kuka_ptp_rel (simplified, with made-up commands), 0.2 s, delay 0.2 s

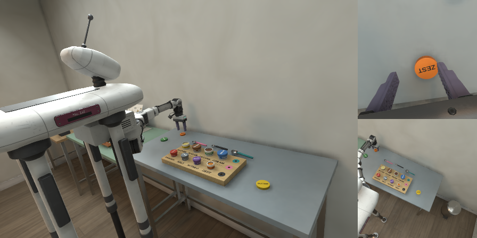R joints -50 92 91 53 -93 -90 -4, 861 259 59, 0 -2 -100, 0 100 -2, 63. Torso joints 667. Base. Camera -228 -841 649, 67 68 -31, 67 -73 -16

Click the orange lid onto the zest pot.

PTP_REL {A1 0.21, A2 -0.18, A3 0.00, A4 -0.71, A5 0.12, A6 0.10, A7 0.49}
